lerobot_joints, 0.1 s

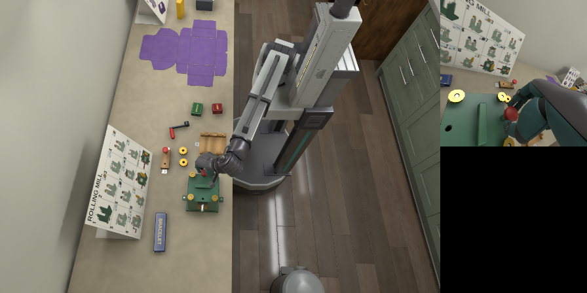R joints -66 97 189 -35 -106 101, 408 551 207, -1 3 -100, 75 -67 -2, 25, tips 13 27 122, 24 66 123, 6 67 122, -8 29 64, -17 31 56. Torso joints 704. Base. Camera 429 1041 1370, -7 -47 -88, -100 3 6
{"j1.pos": -66.1, "j2.pos": 97.5, "j3.pos": 188.5, "j4.pos": -35.3, "j5.pos": -105.7, "j6.pos": 100.8, "grip.pos": 27, "thumb_x.pos": 13.3, "thumb_y.pos": 26.6, "thumb_z.pos": 122.0, "index_x.pos": 24.0, "index_y.pos": 66.4, "index_z.pos": 122.7, "middle_x.pos": 6.2, "middle_y.pos": 66.9, "middle_z.pos": 122.2, "ring_x.pos": -7.5, "ring_y.pos": 28.8, "ring_z.pos": 64.4, "little_x.pos": -16.7, "little_y.pos": 31.0, "little_z.pos": 56.4, "t1.pos": 704.0, "forward.pos": 0.0, "left.pos": 0.0, "turn_left.pos": 0.0}

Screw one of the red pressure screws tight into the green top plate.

{"j1.pos": -66.2, "j2.pos": 97.7, "j3.pos": 161.2, "j4.pos": -36.1, "j5.pos": -97.6, "j6.pos": 88.1, "grip.pos": 28, "thumb_x.pos": 15.0, "thumb_y.pos": 27.1, "thumb_z.pos": 121.9, "index_x.pos": 24.0, "index_y.pos": 68.4, "index_z.pos": 122.7, "middle_x.pos": 6.2, "middle_y.pos": 67.9, "middle_z.pos": 122.2, "ring_x.pos": -7.5, "ring_y.pos": 28.8, "ring_z.pos": 63.4, "little_x.pos": -16.6, "little_y.pos": 31.1, "little_z.pos": 57.6, "t1.pos": 703.9, "forward.pos": 0.0, "left.pos": -0.1, "turn_left.pos": 0.0}
